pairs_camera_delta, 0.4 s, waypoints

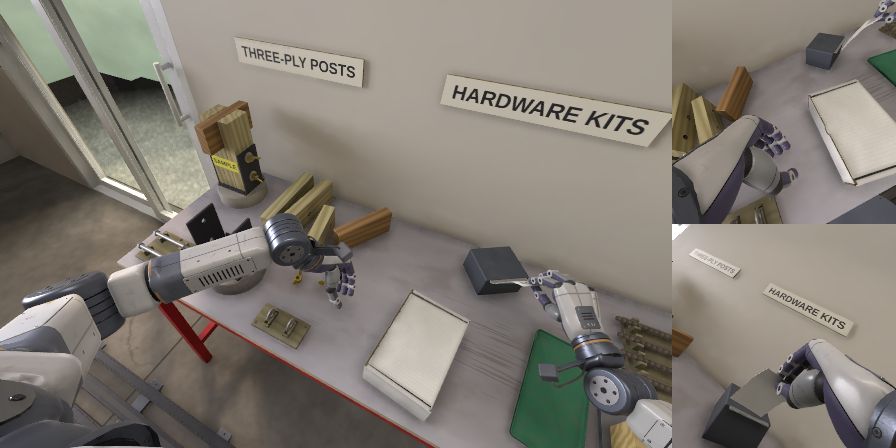R 438 134 672, -2 -18 98, -2 -98 -18, 0, tips 15 42 123, 21 53 125, 4 53 125, -12 49 121, -28 51 109. L 16 160 684, 19 91 37, -50 42 -76, 30, tips 15 -24 124, 21 -69 125, 4 -69 125, -13 -70 121, -27 -71 109. Base. Head 17 46. Camera 758, 0 -70 -72

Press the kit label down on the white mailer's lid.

R: position x=-90 y=+10 z=-27 rotation rx=+0.4 ry=+9.5 rz=+10.0 thumb thumb_x=+1 thumb_y=+9 thumb_z=-4 index index_x=-1 index_y=-6 index_z=-3 middle middle_x=+1 middle_y=-3 middle_z=-2 ring ring_x=+0 ring_y=-1 ring_z=+0 little little_x=+0 little_y=+1 little_z=+0 | L: position x=+30 y=+5 z=+6 rotation rx=+6.0 ry=+12.4 rz=+9.6 grip=-1 thumb thumb_x=+0 thumb_y=+0 thumb_z=+0 index index_x=+0 index_y=+0 index_z=+0 middle middle_x=+0 middle_y=+0 middle_z=+0 ring ring_x=+0 ring_y=+0 ring_z=+0 little little_x=+0 little_y=+0 little_z=+0 | base forward=+0 left=+0 turn_left=+0.0
